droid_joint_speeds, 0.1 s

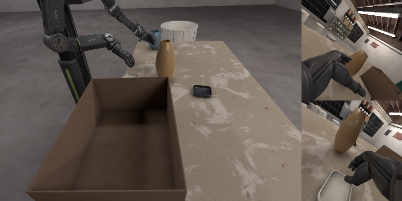R joints -16 18 -47 107 -47 -67 91, 323 -84 109, 22 7 -97, 88 -44 17, 23, tips 13 22 105, 18 57 106, 3 57 105, -10 58 102, -23 59 92. L joints 7 38 -46 83 -19 33 134, 421 74 215, -11 -99 -9, -99 11 1, 81, tips 13 10 103, 18 -89 104, 3 -89 105, -11 -90 102, -24 -88 86. Torso joints 901. Camera 543 -1051 572, -8 78 -62, 100 7 -4

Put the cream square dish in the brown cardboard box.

[-0.17, 0.10, -0.38, -0.46, -0.98, 0.12, 0.64, 0.72, 0.000, 0.000, 0.000, 0.000, 0.000, 0.000, 0.000, 0.000, 0.000, 0.000, 0.000, 0.000, 0.000, 0.000, 0.000, 0.00, 0.00, 0.00, -0.01, 0.00, 0.01, 0.00, 0.00, 0.000, 0.000, 0.000, 0.000, 0.000, 0.000, 0.000, 0.000, 0.000, 0.000, 0.000, 0.000, 0.000, 0.000, 0.000, 0.002]
